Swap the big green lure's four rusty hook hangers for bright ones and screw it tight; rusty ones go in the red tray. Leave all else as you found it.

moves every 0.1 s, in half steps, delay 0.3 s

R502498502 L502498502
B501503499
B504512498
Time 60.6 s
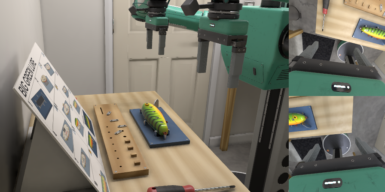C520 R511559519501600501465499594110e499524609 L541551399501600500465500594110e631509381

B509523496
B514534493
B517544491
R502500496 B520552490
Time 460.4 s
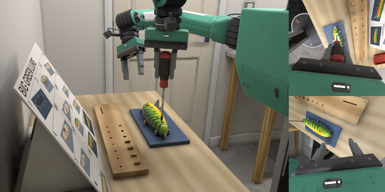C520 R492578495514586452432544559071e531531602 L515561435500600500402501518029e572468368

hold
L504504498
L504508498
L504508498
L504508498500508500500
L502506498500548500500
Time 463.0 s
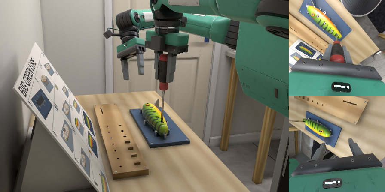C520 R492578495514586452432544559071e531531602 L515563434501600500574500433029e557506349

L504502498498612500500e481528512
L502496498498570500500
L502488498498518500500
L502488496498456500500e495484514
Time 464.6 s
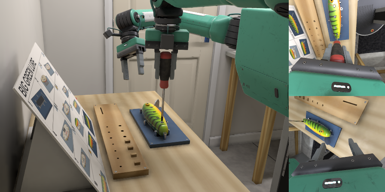C520 R492578495514586452432544559071e531531602 L515562434501600500600499508029e559499351

L504498500500382502500e504464528
L504500500500382500500
L504500498500382500500e503464532
L502500498500382500500
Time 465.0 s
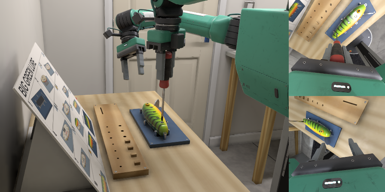C520 R492578495514586452432544559071e531531602 L516561434501600500556500583029e562491353

L502498500500382502500e505460540
L502500500500382500500
L502498500500382500500e508460548
L502498498500382502500
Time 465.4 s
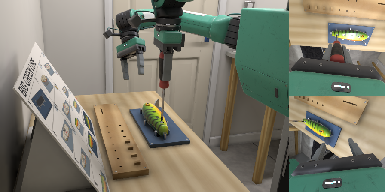C520 R492578495514586452432544559071e531531602 L515561435501600500471501596029e566482358

L502498498500390502500e508462550
L502500498500430500500
hold
L502500498500496500500
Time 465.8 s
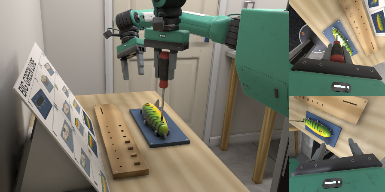C520 R492578495514586452432544559071e531531602 L515561435501600500407501538029e571472365

hold
hold
hold
hold
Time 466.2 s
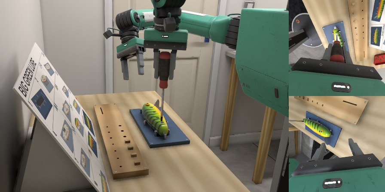C520 R492578495514586452432544559071e531531602 L515561435501600500402501518029e572468369

L504500500
L506500500
hold
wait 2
L502504498
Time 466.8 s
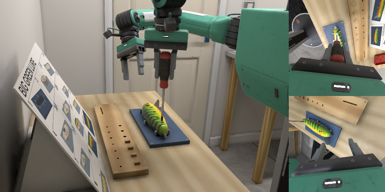C520 R492578495514586452432544559071e531531602 L515561435501600500402501518029e572468369

L502508498
L502508498
L504508498500508502500
L504506498500548502500
L504504496500594500500e466546477
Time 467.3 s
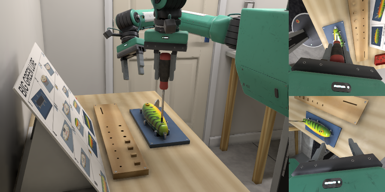C520 R492578495514586452432544559071e531531602 L515563435501600500402501518029e572468369

L502504496500614500500
L504504496500618500500e464556473
L504504498500620500500e464554479
L504504498500620500500
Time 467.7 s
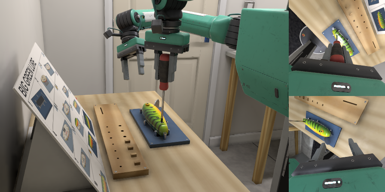C520 R492578495514586452432544559071e531531602 L515563435501600500414501551029e570472365

L504504498500620500500e467552485
L504504496500620498500
L504504496500620500500e469550491
L504504496500620500500
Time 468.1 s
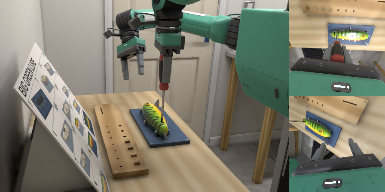C520 R492578495514586452432544559071e531531602 L516563435500600500496500600029e565483358

L502504498500620500500e472546498
L502504498500620498500
L502504498500620500500e474542502
L504504498500620500500
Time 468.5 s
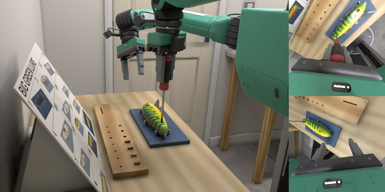C520 R492578495514586452432544559071e531531602 L516563435500600500568500573029e562492353

L504504498500620500500e476540502
L504504498500620500500
L502504498500620500500e477536508
L502504498500620500500
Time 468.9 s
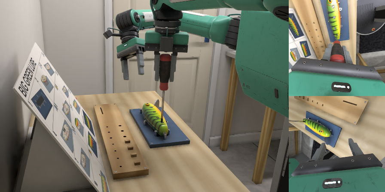C520 R492578495514586452432544559071e531531602 L515563435501600500600499493029e559500351

L504504498500620500500e479536508
L504504498500620500500
L504504498500620500500e481532510
L502502498500612500500
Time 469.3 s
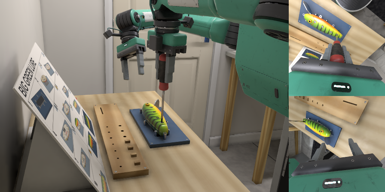C520 R492578495514586452432544559071e531531602 L515563435501600500547500412029e556507349

L502496498498570500500
L502488498498518500500
L502488498498454500500e495484512
L504494498500406500500e499474514
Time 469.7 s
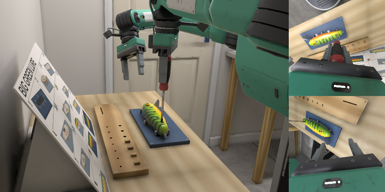C520 R492578495514586452432544559071e531531602 L515563435501600500474500403029e554513349

L504498498500386502500
L504498498500382502500e499476514
L504500498500382500500
L504500498500382500500e499472516
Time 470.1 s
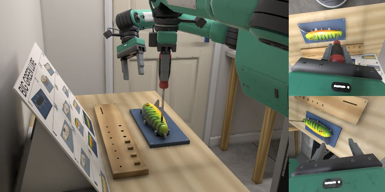C520 R492578495514586452432544559071e531531602 L515562434501600500510499400029e555510349

L504500498500382500500
L504498498500382500500e501470518
L506500498500382500500
L506498500500380500500e504468520
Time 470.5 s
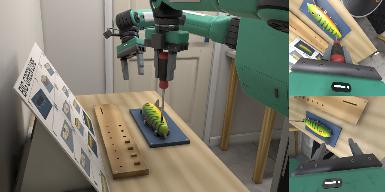C520 R492578495514586452432544559071e531531602 L515562434501600499577499436029e557504350

L506498500500382500500
L504498500500382500500e502466524
L504500500500382500500
L504500500500382502500e504464528
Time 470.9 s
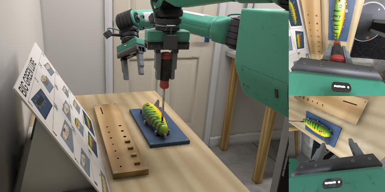C520 R492578495514586452432544559071e531531602 L516562434501600500598499519029e560496351

L504500500500382502500
L502498500500380500500e505462534
L502498500500382500500
L502498500500382500500e505460540
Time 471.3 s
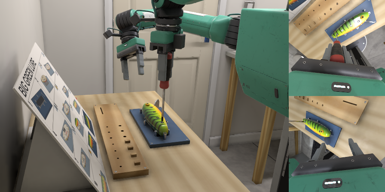C520 R492578495514586452432544559071e531531602 L516562434501600500537500593029e563488354

L504500500500382500500
L502500500500382502500e508460546
L502500500500382502500e510458551
L502498498500390500500
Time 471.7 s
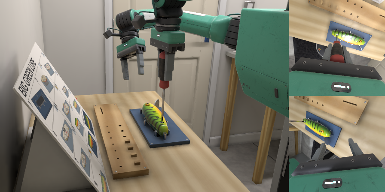C520 R492578495514586452432544559071e531531602 L516562435501600499460501592029e567478360

L502498498500430500500
hold
L502500498500496502500
L504500498
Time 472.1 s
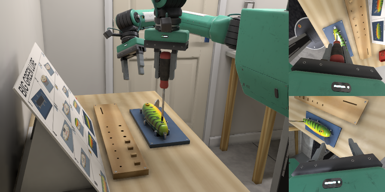C520 R492578495514586452432544559071e531531602 L515561435501600500403501523029e572469368

hold
hold
L504504500
L504508500e476518502
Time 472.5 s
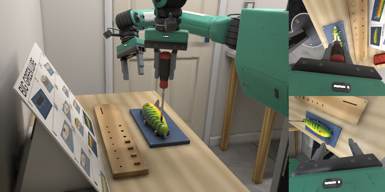C520 R492578495514586452432544559071e531531602 L515561435500600500402500518029e573468369

L504510498e472526496
L504508496500508500500e471528494
L504504498500550500500e469538485
L504504496500594500500
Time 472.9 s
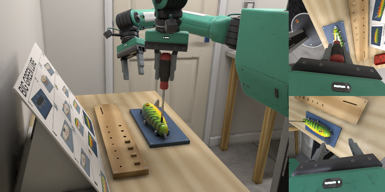C520 R492578495514586452432544559071e531531602 L515563435500600500402500518029e572468369

L504504496500614498500e464556473
L504504496502618498500e466552479
L504504498500620498500
L504504498500620500500e465554485
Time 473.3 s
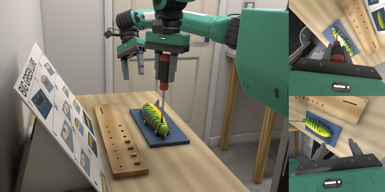C520 R492578495514586452432544559071e531531602 L516563435500600499414501552029e568475363

L504504498500620500500
L504504496500620498500e469550491
L504504496500620498500
L504504498500620498500e472546496
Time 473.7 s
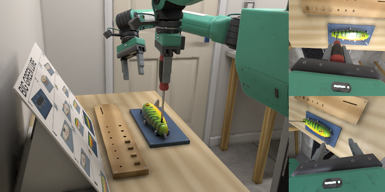C520 R492578495514586452432544559071e531531602 L516563435500600500497500600029e564485356

L504504498500620500500
L504504498500620500500e474542500
L504504498500620498500
L504504498500618498500e476540504
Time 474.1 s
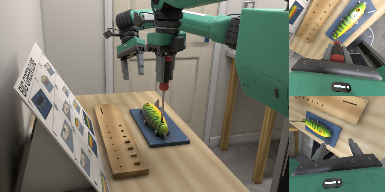C520 R492578495514586452432544559071e531531602 L515563435501600500576500565029e561494352

L504504498500618498500
L504504498500620500500e478536506
L504504498500620500500
L504504498500620500500e479536508
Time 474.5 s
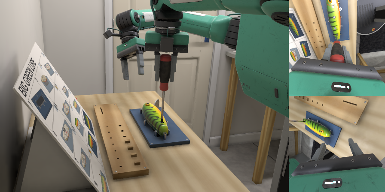C520 R492578495514586452432544559071e531531602 L515563434501600500600499493029e558502350

L504504498498620498500e481524512
L504504500498620498500e483516513
L504504500498620500500
L504502498500612498500e481526512
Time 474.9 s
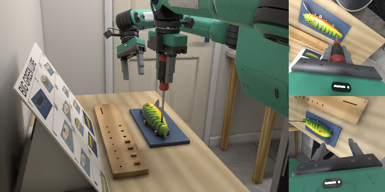C520 R492578495514586452432544559071e531531602 L515563435500600500557500418029e556508349

L502496498500570498500
L502488498500518500500
L504488498498454500500
L504494498500406500500e497480514
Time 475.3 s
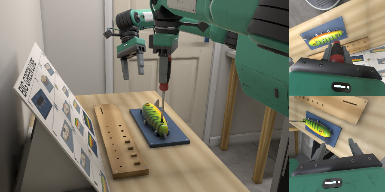C520 R492578495514586452432544559071e531531602 L515563435500600500474500404029e554512349

L504498498500386500500
L504498498500382500500
L504500498500382500500
L504500498500382500500
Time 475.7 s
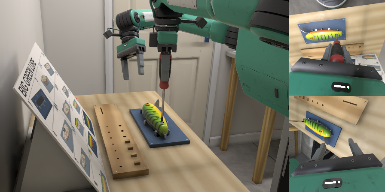C520 R492578495514586452432544559071e531531602 L515562435501600500498500400029e555510349

L504500498500382500500e499476514
L504498498500380500500
L506498498500382500500e501470518
L506500498500382500500
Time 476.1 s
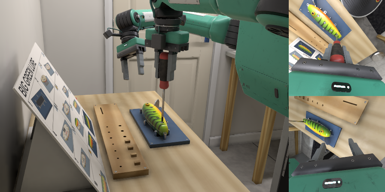C520 R492578495514586452432544559071e531531602 L515562434501600500576499435029e557505349

L504500498500380500500e502468522
L504500500500382500500
L504498502500382500500e502466526
L506498500500382500500
